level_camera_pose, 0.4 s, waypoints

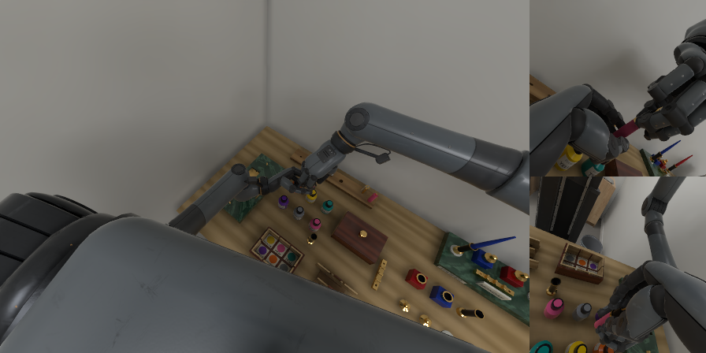R 149 537 287, 1 100 1, -89 1 -45, 19, tips 17 29 124, 25 64 125, 6 65 124, -13 40 67. L 145 586 295, 86 1 -50, -50 1 -86, 8, tips 17 -34 123, 25 -59 124, 6 -58 124, -14 -43 56. Base. Head 20 60. Camera 729, 0 87 50, 100 0 0
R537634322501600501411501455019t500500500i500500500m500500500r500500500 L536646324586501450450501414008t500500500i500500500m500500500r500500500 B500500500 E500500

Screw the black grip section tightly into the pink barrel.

R537634322501600500416501446019 L536646324586501450450501414000t503481494i499512495m500507496 E499500
